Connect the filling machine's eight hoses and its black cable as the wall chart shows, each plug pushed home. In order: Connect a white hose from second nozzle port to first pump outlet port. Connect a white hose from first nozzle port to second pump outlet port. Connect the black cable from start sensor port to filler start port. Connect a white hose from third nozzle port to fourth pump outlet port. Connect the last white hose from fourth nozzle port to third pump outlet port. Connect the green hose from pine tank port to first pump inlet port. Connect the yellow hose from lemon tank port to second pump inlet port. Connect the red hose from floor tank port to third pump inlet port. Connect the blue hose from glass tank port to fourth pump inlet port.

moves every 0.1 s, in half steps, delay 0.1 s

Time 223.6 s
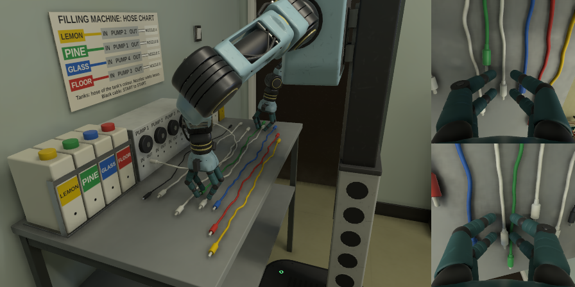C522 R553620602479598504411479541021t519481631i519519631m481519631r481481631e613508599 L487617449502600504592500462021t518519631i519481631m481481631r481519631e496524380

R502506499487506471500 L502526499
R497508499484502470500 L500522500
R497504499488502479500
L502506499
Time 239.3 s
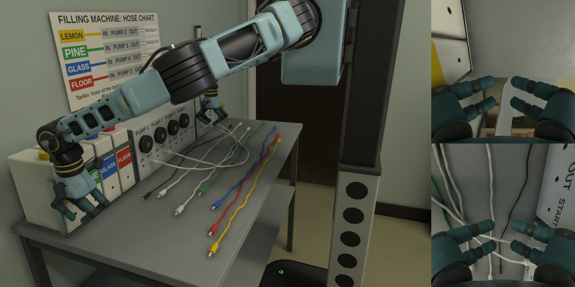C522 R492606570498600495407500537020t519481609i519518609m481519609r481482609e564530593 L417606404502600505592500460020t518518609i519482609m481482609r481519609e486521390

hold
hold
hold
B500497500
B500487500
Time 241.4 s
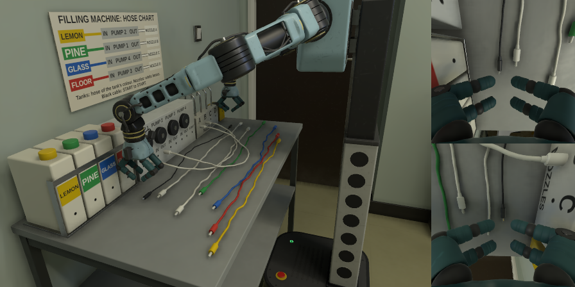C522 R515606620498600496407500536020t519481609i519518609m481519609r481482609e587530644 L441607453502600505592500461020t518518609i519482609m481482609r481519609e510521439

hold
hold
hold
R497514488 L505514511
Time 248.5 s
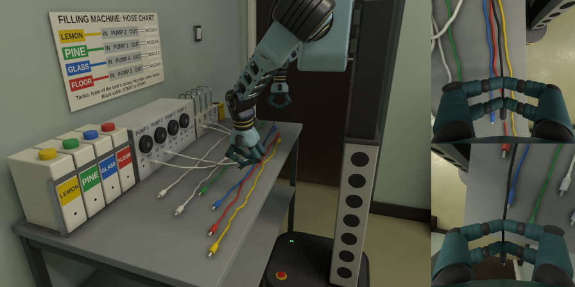C522 R574605617498599485401500517000t519495609i519506609m481507607r481493607e634508650 L520605467508599514587500450000t519504607i519495607m481494608r481507608e543497412

R464480518500494500500 L455480526500508500500
R439468531500488500500 L426468546500514500500
R423462538500484500500 L407462563500518500500
R415462544500480500500 L402462580500526500500
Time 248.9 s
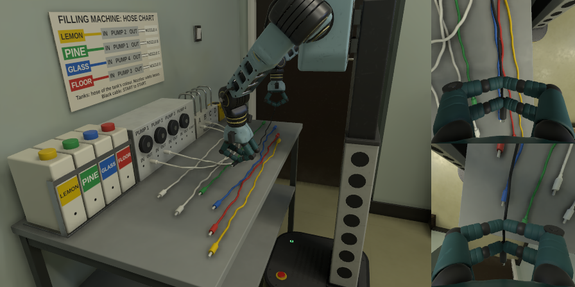C522 R569602619498599485401500514000t519495609i519506609m481507607r481493607e632509651 L514602470508599514585500447000t519504607i519495607m481494608r481507608e540499413

R413464545500474500500 L407464596500532500500r500480479
R418472543501468502500 L421470609500538500500
R426480539501464502500 L438478621501542502500
R436490534501460502500e443520503 L457488630501546502500
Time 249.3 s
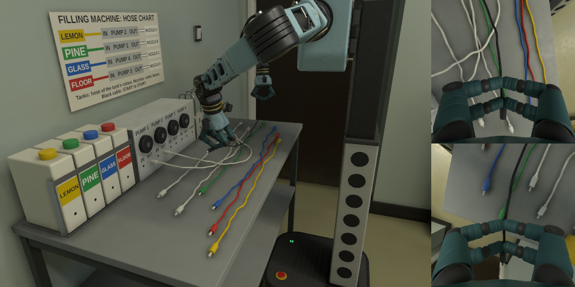C522 R553596628501599484400500497000t519495609i519506609m481507607r481493607e621515653 L496596488512599511572499430000t519504607i519495607m481494608r481507608e523512423

R446498532501458502500 L475498638501548502500
R454506529501456502500 L491506639499552503500e420554612
R461512526500456500500 L502510639501554502500e430546618
R468514521500454500500 L509512636501554502500e440538622
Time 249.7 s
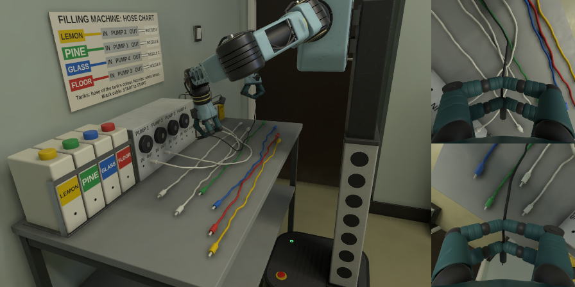C522 R543595633505599485404500472000t519495609i519506609m481507607r481493607e612518653 L491596512515599507548499412000t519504607i519495607m481494608r481507608e509523442

R471514519503452501500 L511514630501554502500
R475514518503450501500 L515514624501554502500
R478514514501450502500 L518514615501554502500
R482516510501450502500 L522516604503554501500
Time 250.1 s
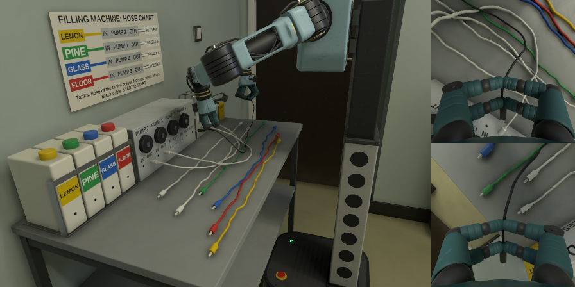C522 R538598637509599487416500445000t519495609i519506609m481507607r481493607e605521652 L493598534516599502517499402000t519504607i519495607m481494608r481507608e502528463

R484516509501448502500 L522518595503554501500
R482522510502446499500 L518524590503554501500
R474532511502446499500 L507532586503554501500
R458550519502452499500 L485550581501550502500
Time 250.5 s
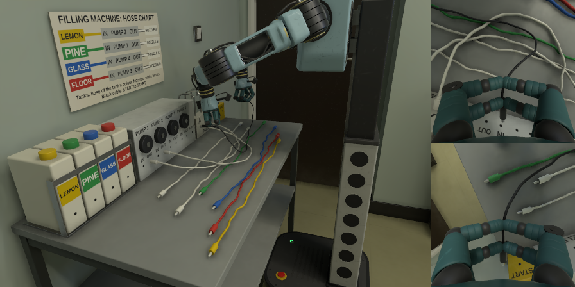C522 R535602639513599490437500422000t519495609i519506609m481507607r481493607e599524650 L496602551516599497485500401000t519504607i519495607m481494608r481507608e502531482

R443562525501458502500 L463562571502542504500
R443560525501470502500 L455562552502530504500
R453548518501482502500 L460550533503518503500
R474526509503492501500 L475530513
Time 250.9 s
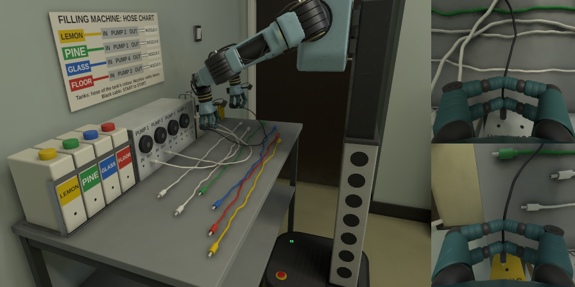C522 R526612644515599492457499410000t519495609i519506609m481507607r481493607e588529644 L490612564515599493462499408000t519504607i519495607m481494608r481507608e507534499

L487514501
L496504495501500502500
R501498497
R501500497501500502500
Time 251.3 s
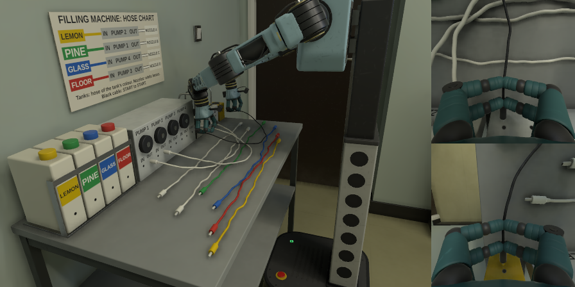C522 R523614645515599494460500409000t519495609i519506609m481507607r481493607e586530643 L488614565515599494460500409000t519504607i519495607m481494608r481507608e508534502

hold
L501498497
hold
hold
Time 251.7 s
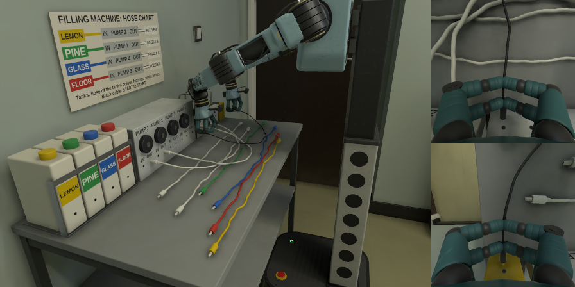C522 R523615645514599494460500409000t519495609i519506609m481507607r481493607e586530643 L488614565514599493460500408000t519504607i519495607m481494608r481507608e508534502

R501496497 L502498495
R500496496 L501498493
hold
hold
hold
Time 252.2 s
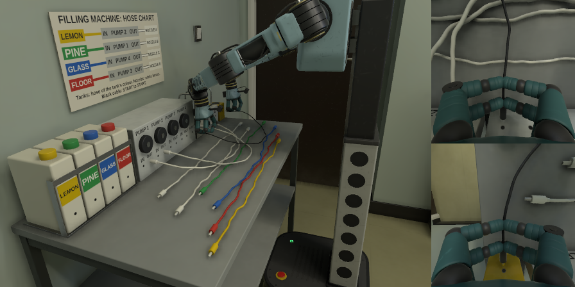C522 R523614644514599494460500409000t519495609i519506609m481507607r481493607e586530643 L488614564514599493460500408000t519504607i519495607m481494608r481507608e508534501

hold
R492500501 L493500503
R485502505 L484502507500498500500
R481502506 L482502508
R485502505 L485502506
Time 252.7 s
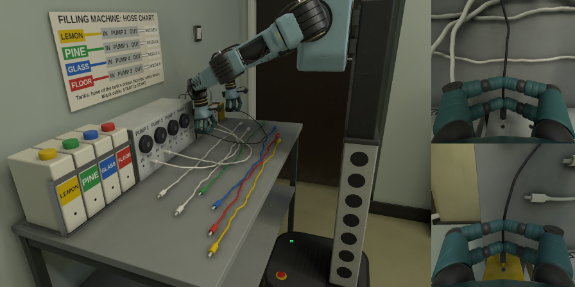C522 R521615645514599494460500409000t519495609i519506609m481507607r481493607e584531642 L486615565515599493460500408000t519504607i519495607m481494608r481507608e509534504

R488500503 L491500504
R492498501 L493498503
R492496501 L492496501
R492496501 L490498502
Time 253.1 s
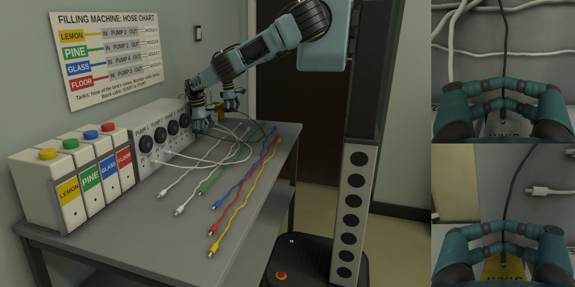C522 R519615646514599494460500409000t519495609i519506609m481507607r481493607e582531640 L484615566515599493461500408000t519504607i519495607m481494608r481507608e511534507

R492498501
L493498499
Rr500518481
hold
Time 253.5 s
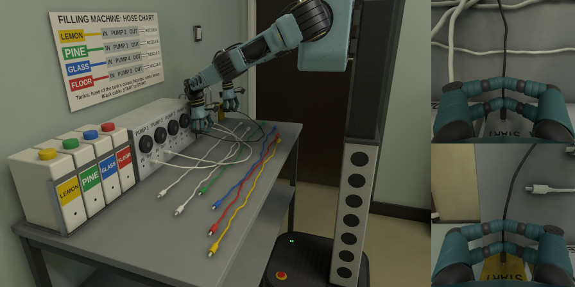C522 R519615646514599494460500409000t519495609i519506609m481507607r481493607e581531640 L483615567515599493461500408000t519504607i519495607m481494608r481507608e511533509

hold
R496498500 L496498500
R494496501 L494498501
R492496501 L492498501
R490496502 L490498502m500520478
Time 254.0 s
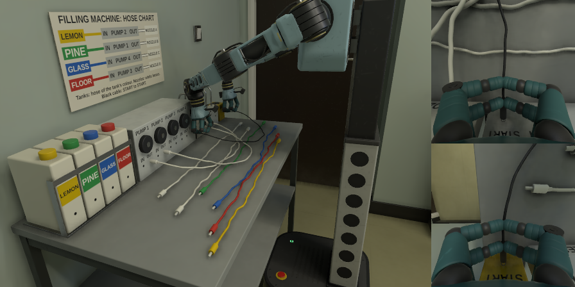C522 R518615646514599494460500409000t519495609i519506609m481507607r481493607e580531639 L483615567515599493461500408000t519504607i519495607m481494608r481507608e512533509

R486498504 L486498502
R485498505 L484498503
R483498505 L482498504
R481498506 L480498504
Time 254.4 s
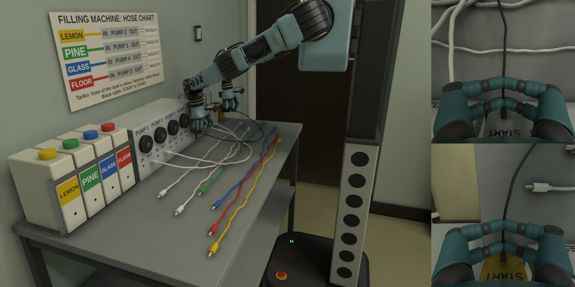C522 R518615647514599494460500409000t519495609i519506609m481507607r481493607e579532638 L482615567515599494460500408000t519504607i519495607m481494608r481508609e513533512

hold
Lr500479477
R488500503
L487498499
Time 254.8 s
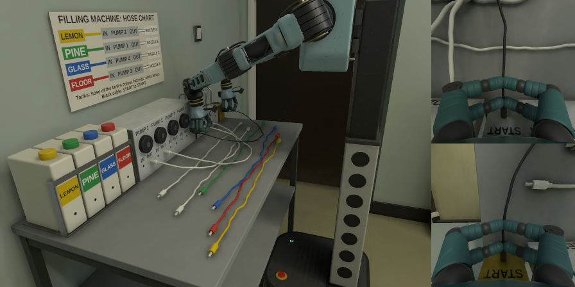C522 R517615647514599494460500409000t519495609i519506609m481507607r481493607e577532637 L482615568514599494461500408000t519504607i519495607m481494608r481508609e514533513

hold
Rm500482481 Lm500520478r500479477
R496500500t500510489i500485484m500487487r500513487 L494498496t500493493i500513487m500514485r500485484
R501500497t500497496i500499495m500500497r500500497 L499498494t500505499i500499497m500500496r500498495
R503500497t500488500i500511500m500510502r500490502 L501498493t500513502i500488502m500489500r500509500
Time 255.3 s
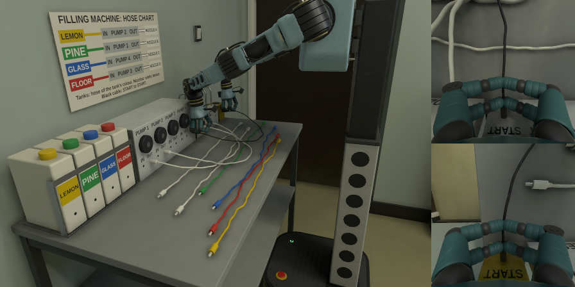C522 R517615647514599494460500409000t519494608i519506608m481507607r481492607e578531638 L482615568514599494461500408000t519505607i519495607m481493608r481508609e513533511

Rt500486500i500513501m500512502r500488502 L501498493499500498500t500513502i500487502m500487501r500512500
Rt500489502m500513503r500488503 Lt500510503m500486503r500512502
Rt500495501m500507502r500494502 Lm500493501r500508501
Rm500502501r500498501 Li500497501m500498501r500502501
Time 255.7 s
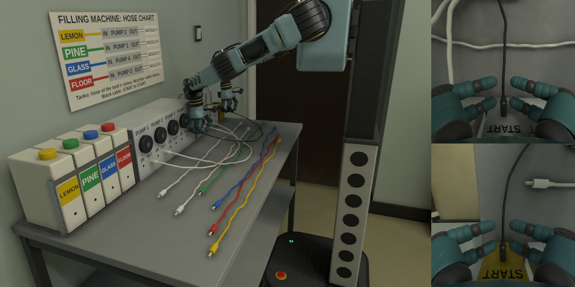C522 R517615647514599494460500409020t519481609i519518609m481519609r481481609e579531639 L481615568512599495461500408019t519518609i519483609m481480609r481519609e511533508

R505494496i500501500e496492502 L506494493m500501500
R512476493m500499500r500501500 L514476492
R525454487 L526454484r500499500e466484454
R550434485 L545436467
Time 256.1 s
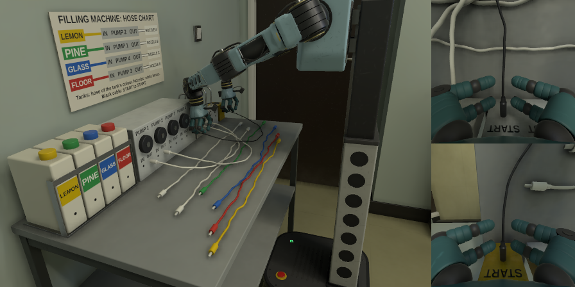C522 R518613647514599494460500409022t519481609i519519609m481519609r481481609e580530640 L482613567514599494461500408021t519519609i519482609m481481609r481519609e511533508

R575426487 L560428447
R593432503 L561434425
R596446519 L550446410
R585464528 L535464415
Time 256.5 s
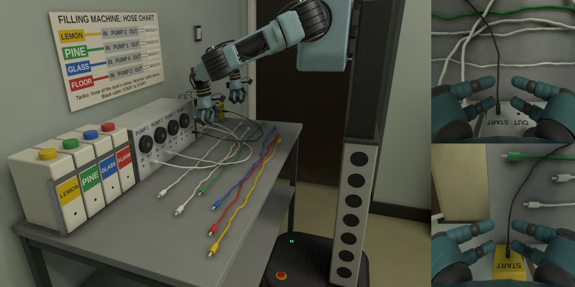C522 R530602646513599495460500409022t519481609i519519609m481519609r481481609e594524648 L491602558513599494461500408021t519519609i519482609m481481609r481519609e503530491

R564476526 L522478431
R538486516 L512488458
L506494478
hold
